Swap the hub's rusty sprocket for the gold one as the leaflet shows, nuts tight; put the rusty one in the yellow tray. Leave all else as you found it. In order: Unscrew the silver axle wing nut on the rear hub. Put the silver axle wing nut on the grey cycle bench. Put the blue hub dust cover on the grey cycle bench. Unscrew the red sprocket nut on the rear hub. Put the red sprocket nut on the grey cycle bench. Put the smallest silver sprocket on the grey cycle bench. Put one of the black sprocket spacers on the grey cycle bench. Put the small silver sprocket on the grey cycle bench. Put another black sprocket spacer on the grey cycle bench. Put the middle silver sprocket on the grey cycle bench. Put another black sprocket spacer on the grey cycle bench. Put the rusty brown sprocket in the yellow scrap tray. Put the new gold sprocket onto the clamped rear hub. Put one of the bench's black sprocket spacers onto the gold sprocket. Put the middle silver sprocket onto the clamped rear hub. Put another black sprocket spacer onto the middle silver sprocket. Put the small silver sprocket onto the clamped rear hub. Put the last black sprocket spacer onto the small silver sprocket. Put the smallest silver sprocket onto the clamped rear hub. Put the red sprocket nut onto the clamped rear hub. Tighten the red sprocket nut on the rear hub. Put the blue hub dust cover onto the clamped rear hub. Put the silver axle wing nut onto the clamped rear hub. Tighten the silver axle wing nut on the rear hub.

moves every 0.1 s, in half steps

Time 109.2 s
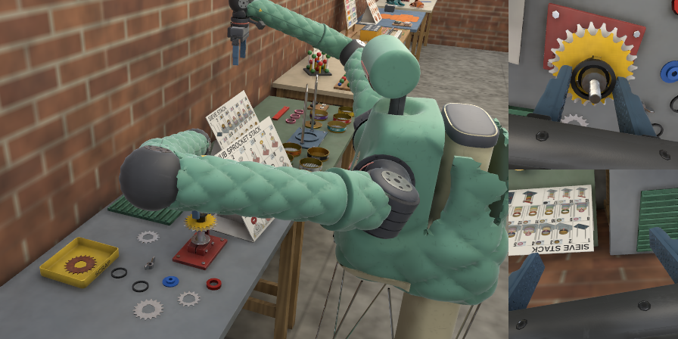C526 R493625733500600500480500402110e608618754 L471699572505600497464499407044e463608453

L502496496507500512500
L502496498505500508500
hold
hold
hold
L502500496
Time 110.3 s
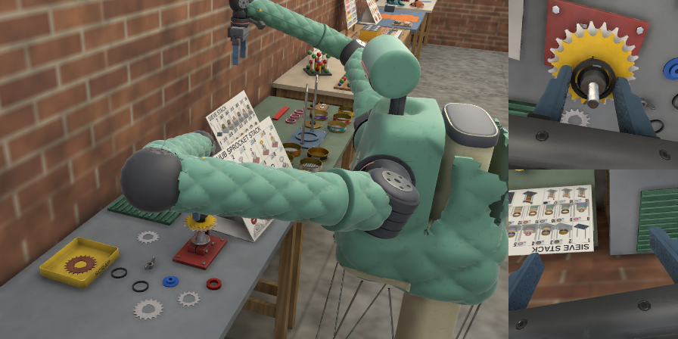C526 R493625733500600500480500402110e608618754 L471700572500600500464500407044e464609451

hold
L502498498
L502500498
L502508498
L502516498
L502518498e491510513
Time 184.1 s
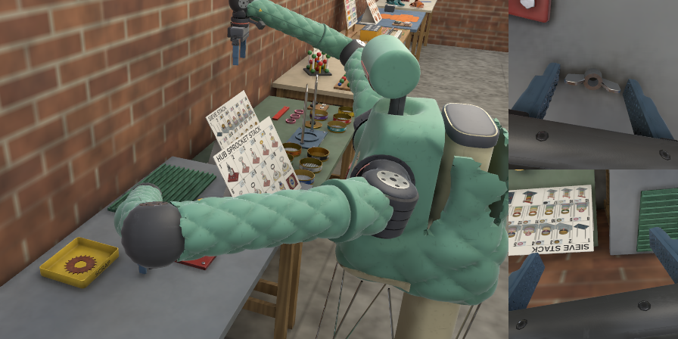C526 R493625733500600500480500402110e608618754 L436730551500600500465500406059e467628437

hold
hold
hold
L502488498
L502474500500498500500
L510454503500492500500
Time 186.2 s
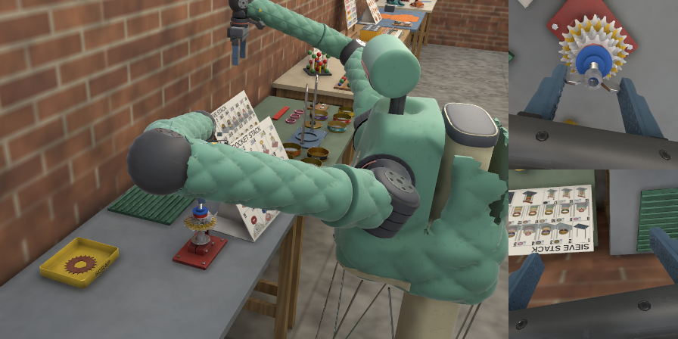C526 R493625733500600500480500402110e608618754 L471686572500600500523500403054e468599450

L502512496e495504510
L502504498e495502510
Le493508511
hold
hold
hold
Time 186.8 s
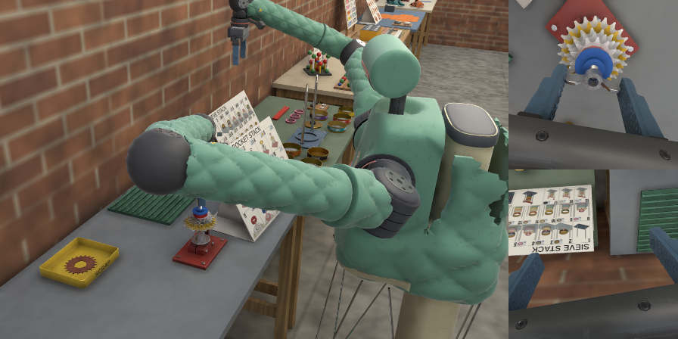C526 R493625733500600500480500402110e608618754 L471687572500600500523500403054e468599450

L502500498
L502502498
L502502498
L502500498
hold
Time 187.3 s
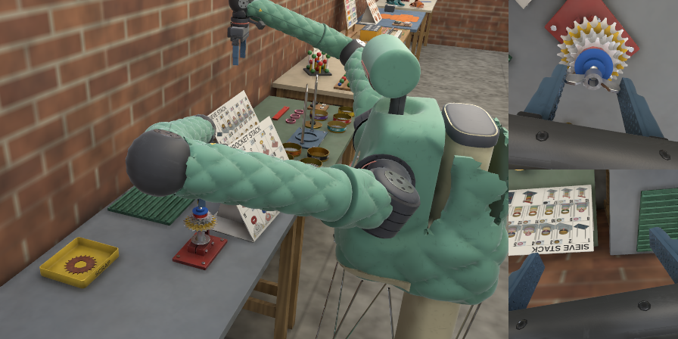C526 R493625733500600500480500402110e608618754 L471688572500600500523500403054e468599450

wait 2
L502504498
L502510498
L502514498
L502510498500506500500
L502504498500544500500
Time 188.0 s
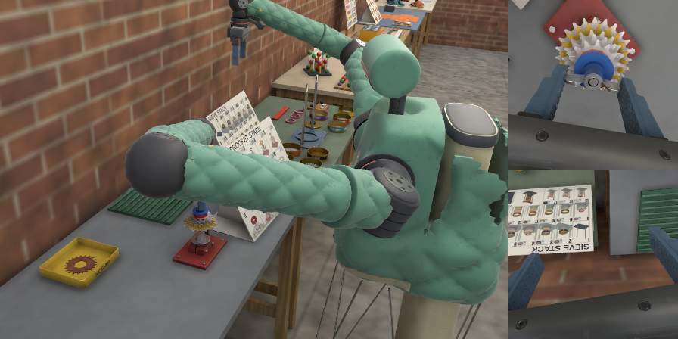C526 R493625733500600500480500402110e608618754 L471691572500600500521500402054e467601450

L502500498500586502500e490522505
L502500498500608502500
L502500498500614500500e490526503
L502500498500612500500
L502500498500606500512e490524505
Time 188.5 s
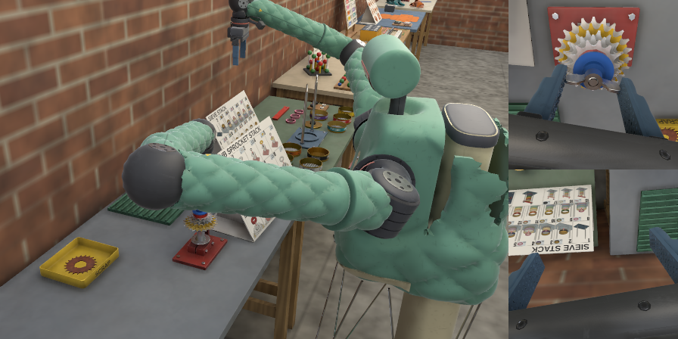C526 R493625733500600500480500402110e608618754 L471691572500600500437500423054e466606449

L502500500500568500500
L502500500500526500500
L502498498
hold
hold
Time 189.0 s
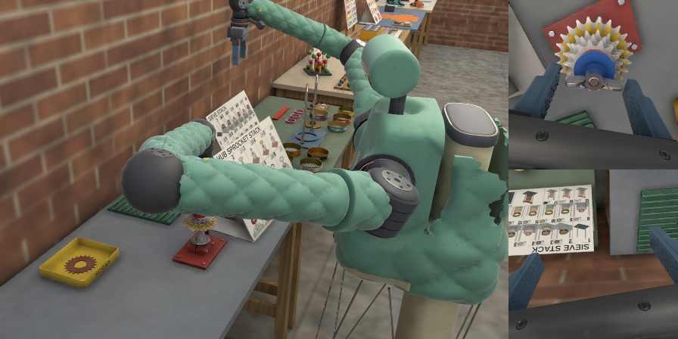C526 R493625733500600500480500402110e608618754 L471691572500600500416500446066e465608449

L493496511
L482496521
L471496510
L471498486500498500500
L495498466500494500500
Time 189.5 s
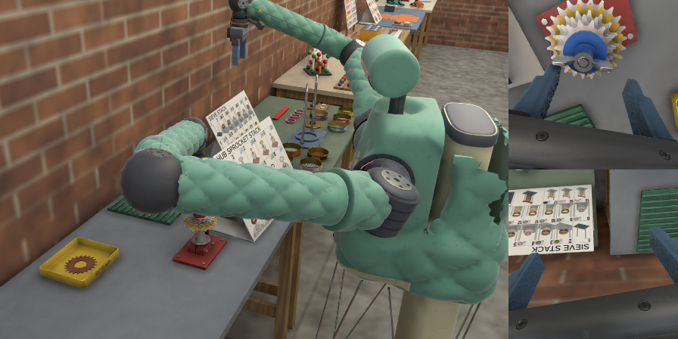C526 R493625733500600500480500402110e608618754 L465691573500600500417500444066e464609450

L523498456500488500500
L528496452500484502500e517498463
L520498448500484500500e519502460
L501498454500484500500e517506463
L483498457500484500500e516510467
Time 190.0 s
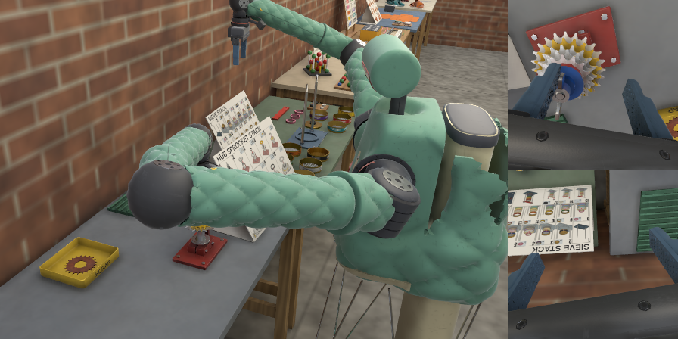C526 R493625733500600500480500402110e608618754 L469691563500600500424500435066e470609439

L468498472500484500500e507508483
L461498489500484500500e498506500
L461498509500484500500e488502521
L466498523500484500500
L476498534500484502500
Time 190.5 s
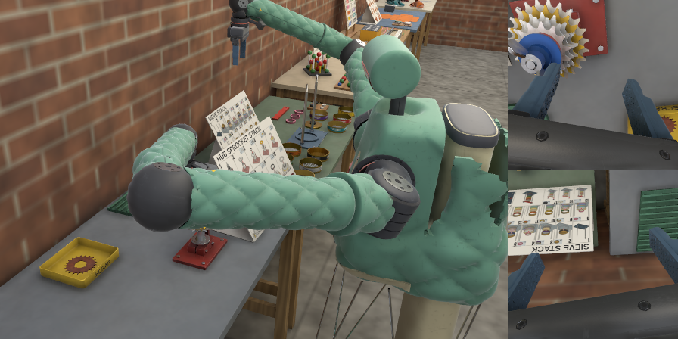C526 R493625733500600500480500402110e608618754 L459691562501600500436501424065e470609438

L493498539500484502500
L515498537500484500500
L530496530500484500500
L543496515500484502500
L552496500502484502500e499488512
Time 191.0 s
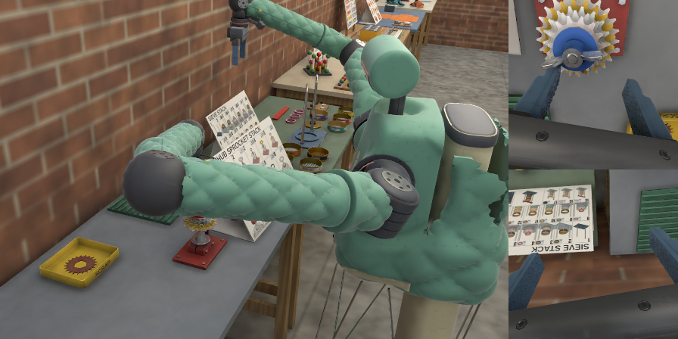C526 R493625733500600500480500402110e608618754 L465691570500600500447499415065e466608447

L553498482502484500500
L550498468500484498500
L535498457500484498500
L518498452500484500500
L497498454500484500500
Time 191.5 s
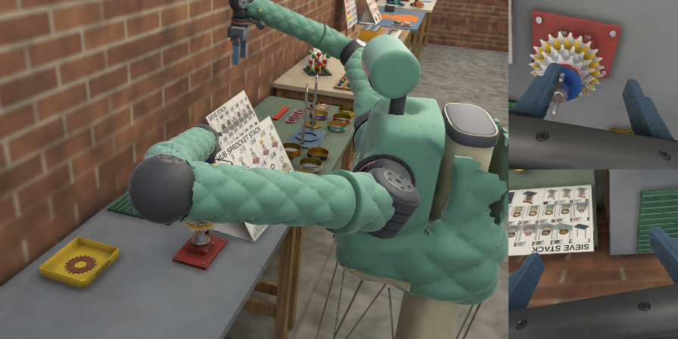C526 R493625733500600500480500402110e608618754 L473691561499600500461500408066e471607439

L481498463500486500500
L468498474500484498500
L459498491500484500500e498502502
L456498507500484500500e488500523
L464498523500484500500e481496536
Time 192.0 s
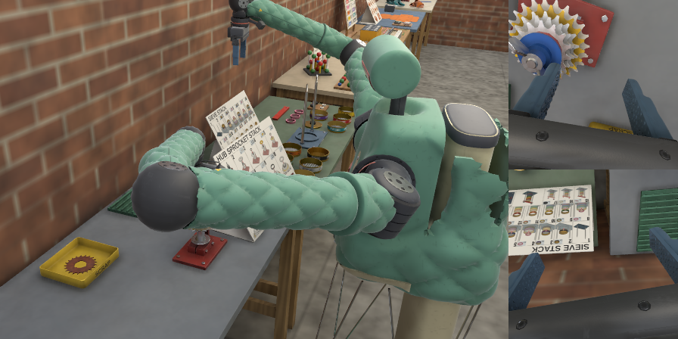C526 R493625733500600500480500402110e608618754 L465691558500600500472500404066e472608435

L480498534500484500500
L497498538500484502500
L519498537500484502500
L534498532500484502500
L549498518500484500500
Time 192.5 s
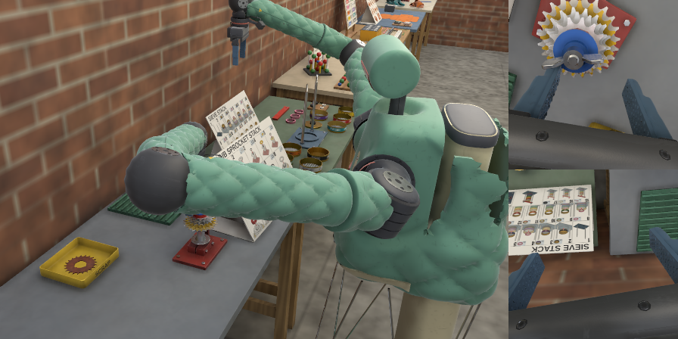C526 R493625733500600500480500402110e608618754 L467691568500600499488499401065e468605445

L556496504502484500500
L555496486502484500500e504492498
L548498470500484500500
L535498461500484500500
L515498457500484500500
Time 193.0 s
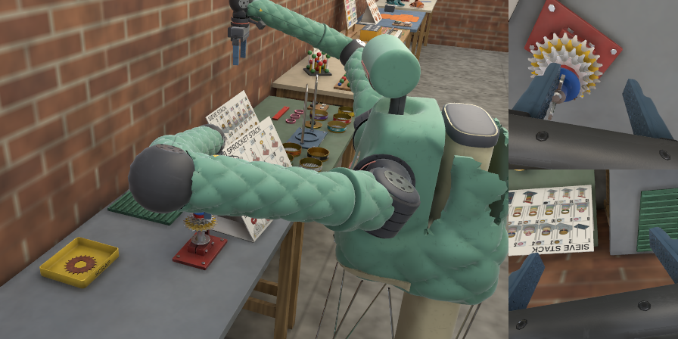C526 R493625733500600500480500402110e608618754 L478691563499600500503500400066e470603442

L493498458500484500500
L477498464500484498500
L464498477500484500500
L457500491500484500500e498504500
L461498509500484500500
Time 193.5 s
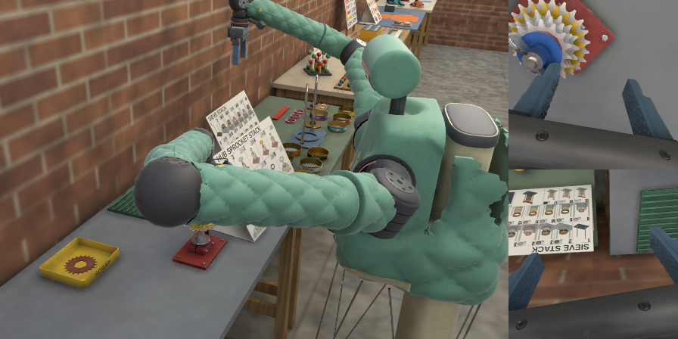C526 R493625733500600500480500402110e608618754 L470692557500600500517500401065e474605435

L468498522500484500500
L484498533500484502500
L499498538500484502500
L504496526
hold
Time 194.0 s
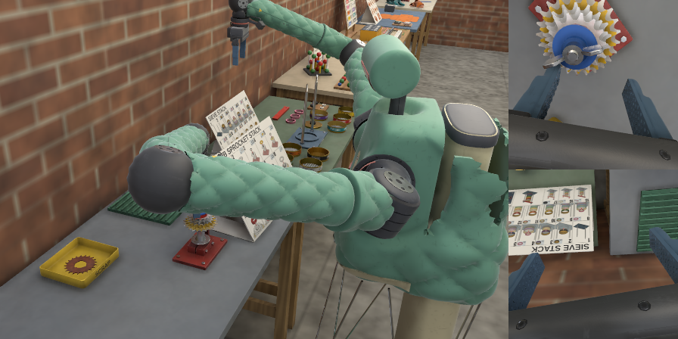C526 R493625733500600500480500402110e608618754 L467691565500600500528500404065e470604443

hold
hold
L519498511500494500500
L538498525500486500500e485486537
L552498522500484500500
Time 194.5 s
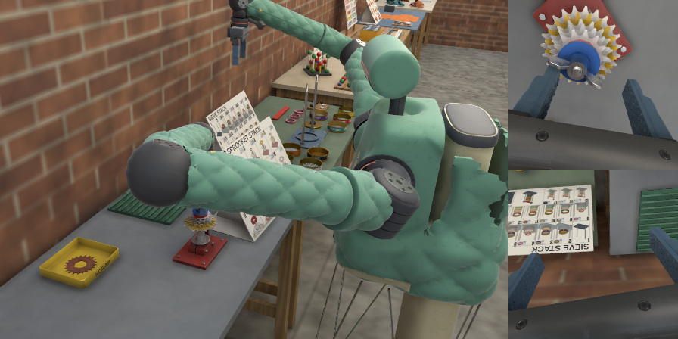C526 R493625733500600500480500402110e608618754 L472691568499600500534500406065e469602446

L555498510500484500500
L554498492500486498500
L544498477502486498500
L527498464502484500500
L511500457500484500500
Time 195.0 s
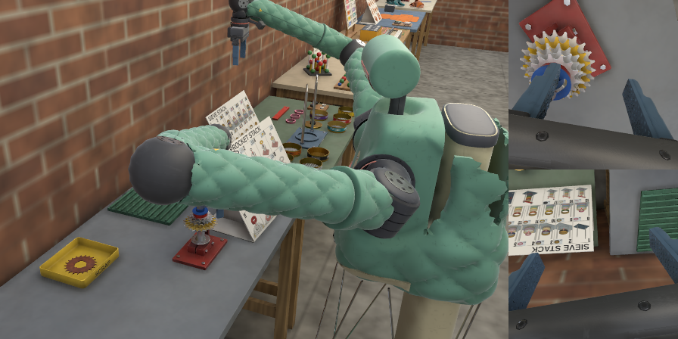C526 R493625733500600500480500402110e608618754 L482692565499600500546501411066e470600444

L491498459500484500500e516504469
L475498464500484500500
L462498477500484500500
L457498491500484500500
L461498509500484500500
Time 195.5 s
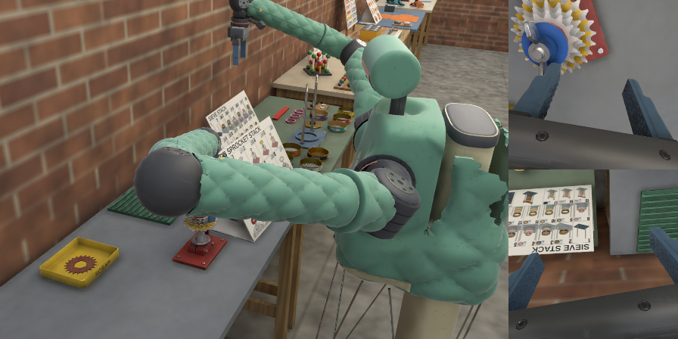C526 R493625733500600500480500402110e608618754 L474692559500600500559501420065e474602437

L470498524500484500500
L484498531500486500500
L496498532500488500500e480490548
L504498526500490500500e483490541
L505498520500494502500
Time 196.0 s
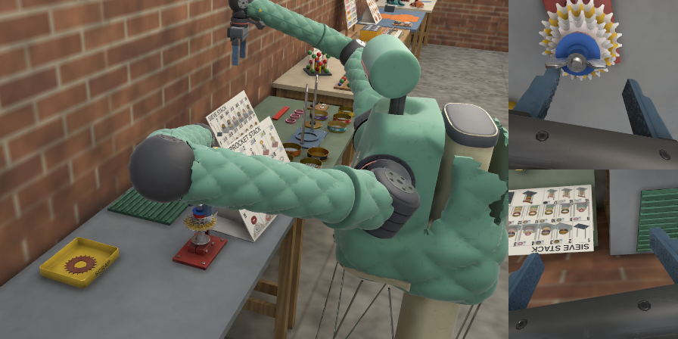C526 R493625733500600500480500402110e608618754 L471692566500600500568499427065e470600445

L495498520
L486496523
L494498523
L509498517
L513498509
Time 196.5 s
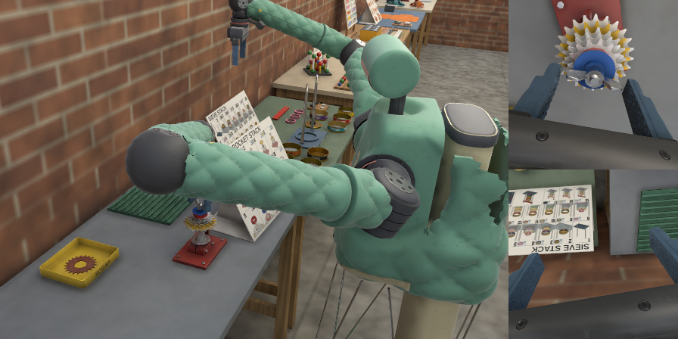C526 R493625733500600500480500402110e608618754 L471692572500600500568500427066e467599451

hold
hold
hold
L502498498500500500479
hold
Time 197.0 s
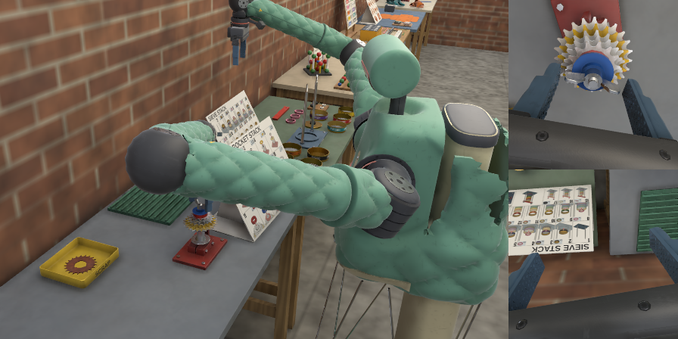C526 R493625733500600500480500402110e608618754 L471692572500600500568500427059e467599451

hold
hold
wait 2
L502498498500532500500
L502498498500564500500e492516501
L502498498500578500500
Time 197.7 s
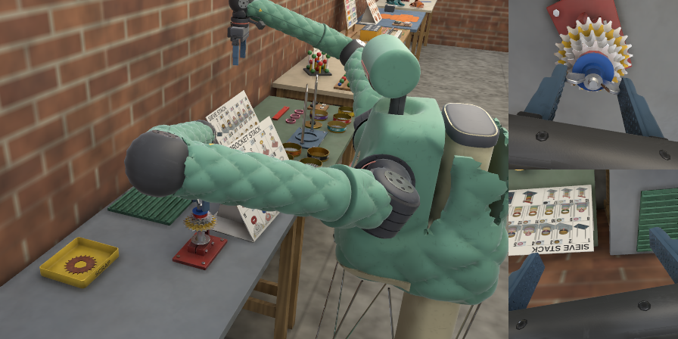C526 R493625733500600500480500402110e608618754 L471692572500600500551500414053e467600451

L502498498500580500500
L502498498500572500500e490520503
L502498498500562500500
L502498498500556500500
L502498498500552500500
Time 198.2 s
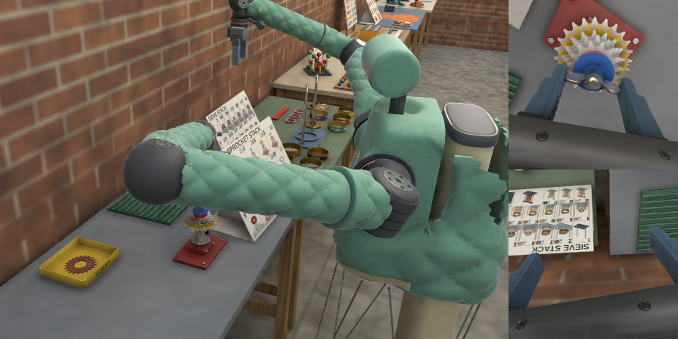C526 R493625733500600500480500402110e608618754 L471692572500600500492500400054e466604450

L502498498500534500500
L502498498500516500500
hold
hold
L502498498500502500526
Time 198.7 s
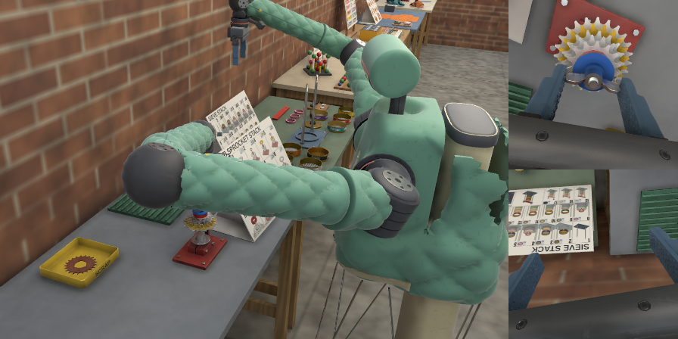C526 R493625733500600500480500402110e608618754 L471692572500600500478500403054e465606450

hold
hold
hold
L502496498
L502486498e498496506
L504472498e502486504
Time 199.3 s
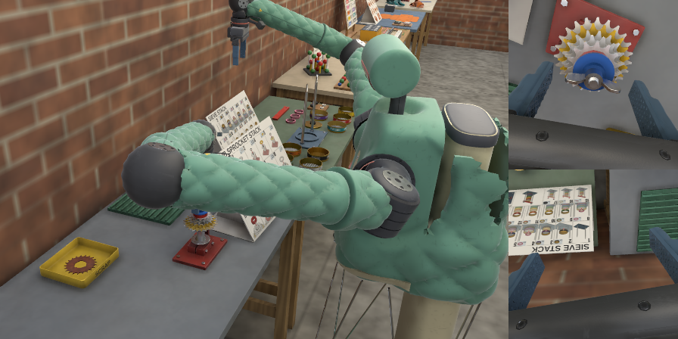C526 R493625733500600500480500402110e608618754 L471691572500600500477500403080e466605450

L510450495500504500500e508478499
L517430491500508500500e514472493
L537418483500510500500e519470485
L555416478500512500500e523466480
L560424475500514500500e523468480
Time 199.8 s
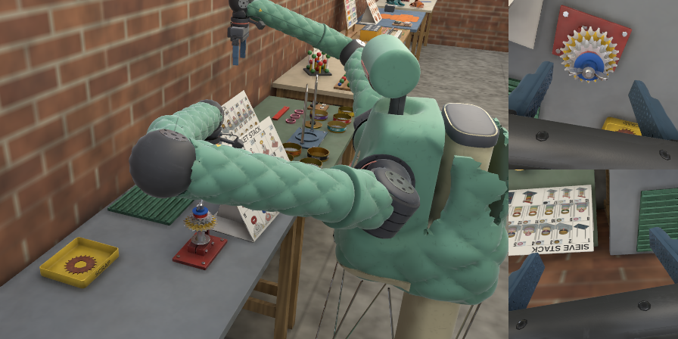C526 R493625733500600500480500402110e608618754 L478674570500600500470500404080e471597445

L558436476500512500500e521472484
L543460483500508498500
L527474488
L512488493500502498500
L506494496
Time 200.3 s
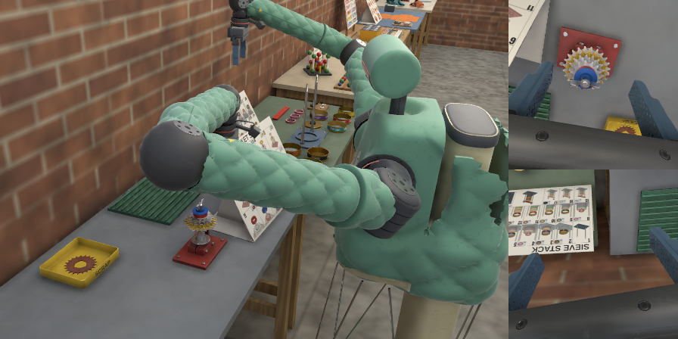C526 R493625733500600500480500402110e608618754 L487664566500600500464500407080e475592441

hold
hold
hold
hold
hold
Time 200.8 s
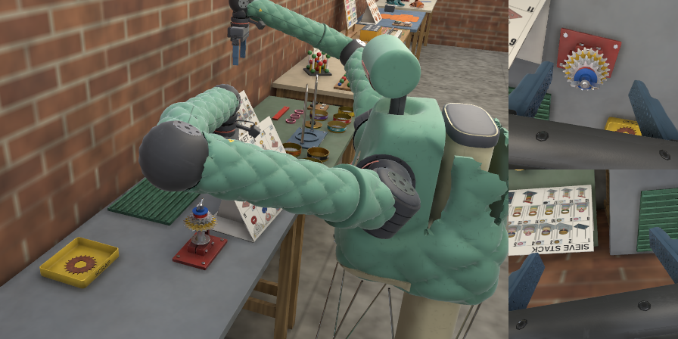C526 R493625733500600500480500402110e608618754 L487664566500600500464500407080e475592441

hold
hold
hold
hold
hold
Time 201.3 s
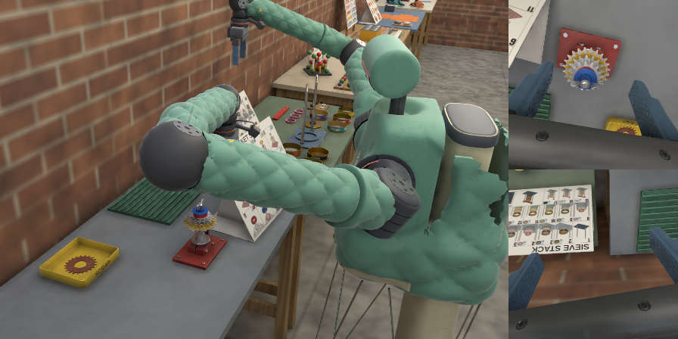C526 R493625733500600500480500402110e608618754 L487664566500600500464500407080e475592441

done
